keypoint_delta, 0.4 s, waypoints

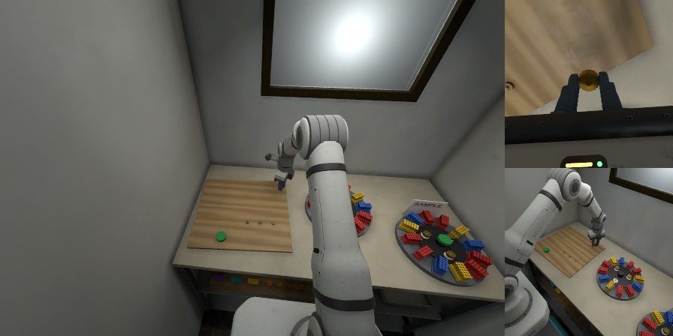R 144 718 654, -1 100 0, 48 0 88, 26. Base. Camera 807, 0 67 74, 100 0 0

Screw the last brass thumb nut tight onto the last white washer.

R591494453526500502477500496 B500500500
